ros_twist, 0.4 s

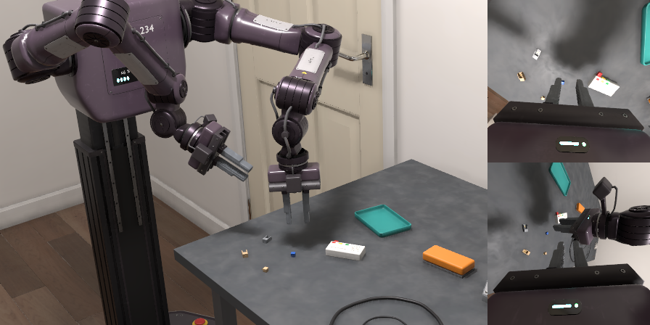R 403 103 180, 73 46 -50, 42 27 87, 17. L 499 173 78, 6 -2 -100, 62 79 2, 28. Camera 1803 -745 906, -79 48 -40, 55 83 -8

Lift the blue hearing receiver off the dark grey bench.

right_twist: {linear: {x: -0.003, y: 0.001, z: 0.000}, angular: {x: 0.00, y: 0.00, z: 0.00}}
right_gripper: {position: 0.017}
left_twist: {linear: {x: 0.046, y: -0.068, z: -0.036}, angular: {x: 0.03, y: 0.13, z: -0.08}}
left_gripper: {position: 0.028}
